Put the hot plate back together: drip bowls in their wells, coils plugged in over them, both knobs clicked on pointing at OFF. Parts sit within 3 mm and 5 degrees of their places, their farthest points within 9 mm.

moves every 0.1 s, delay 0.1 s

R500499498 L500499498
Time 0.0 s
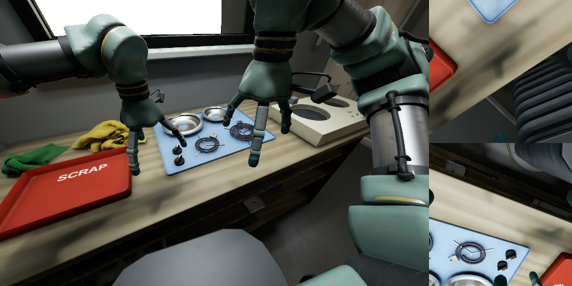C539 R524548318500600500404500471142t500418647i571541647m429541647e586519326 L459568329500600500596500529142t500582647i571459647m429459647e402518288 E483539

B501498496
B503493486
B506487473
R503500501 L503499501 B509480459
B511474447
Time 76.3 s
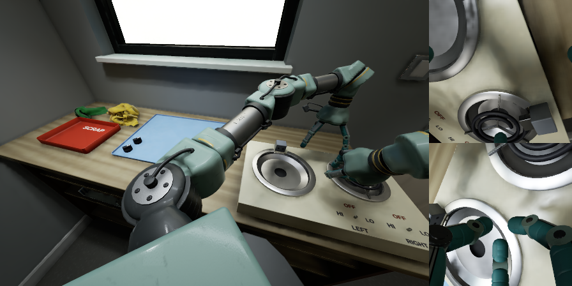C540 R599594327511585552483553417020t500482647i516509647m485509647e608547228 L606594365497599489520512597142t500582647i571459647m429459646e540542348 E564540

Lt500522485i520489486m480488486
Lt500522483i520488484m480488484
Li514492488m486492488
hold
hold
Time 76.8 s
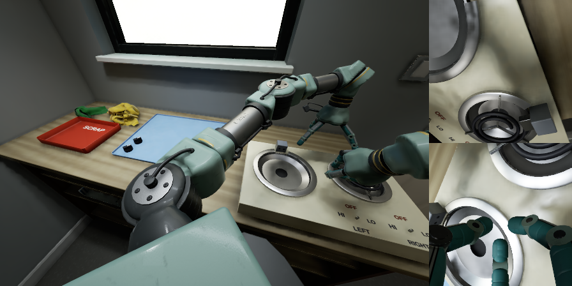C540 R599594327511585552483553417020t500482647i516509647m485509647e609547227 L607594365498599489520512597142t500608628i594446630m407446630e541542348 E564540

hold
R500499495 L491499499t500496504i496502503m504502503
R503499490 L484500500t500489509i490506507m505503503
R506499485 L472501503501499500500
R506498481 L461502505i496502502m505503503
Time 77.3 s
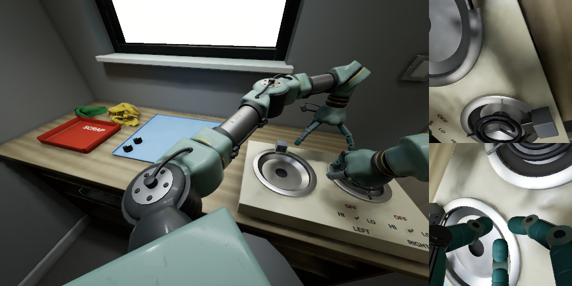C540 R600594325511585552483553417020t500482647i516509647m485509647e609547226 L604594365498599489520512597142t500602633i589449634m410448633e538543351 E564540

R508498476500501500500 L447504508501498500500t500499500i501499499m501500501
R510498472 L438505510501497499500t500494504i493504505m509505506
R513499467500501500500 L432505511501496499500t500500501i498501502m502501502
R515499464500501500500 L431505511501496500500t500492504i489507506m511507506
R516499461 L431505511501497501500t500502499i501499499m498499499
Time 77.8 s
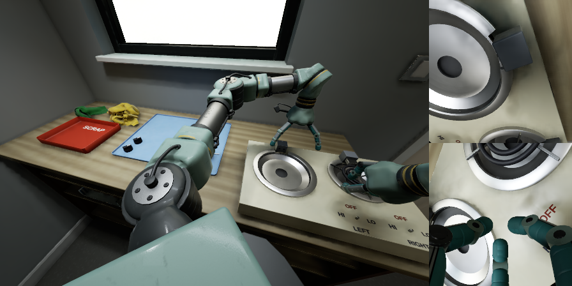C540 R605594313512585552482553417020t500482647i516509647m485509647e614547215 L578597370499600491515509598142t500596638i583452638m417452637e511546366 E564540

R517499460500501500500 L432506511501497501500
R517499459500502500500 L431506511502496500500i505497497
R517499460 L431506512502496500500t500502499
R516499460 L431505512502495500500
R516499461500501500500 L431506513502495500500
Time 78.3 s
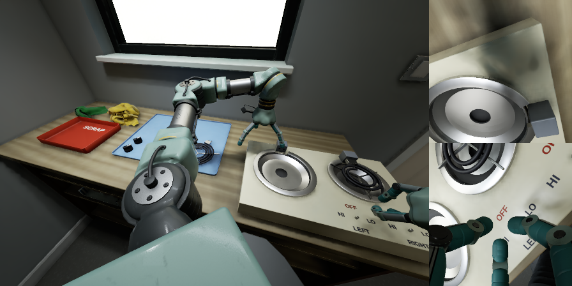C540 R614594296513584552480554418020t500482647i516509647m485509647e619548197 L546600376500600494510506599142t500598637i584451637m415451637e479550372 E564540

R516500461 L431506512502495500500
R516500461500502500500 L431506512502496501500
R515499464 L432505512502496501500
R513499468 L432505512502496501500
R511499473 L431505512502496500500
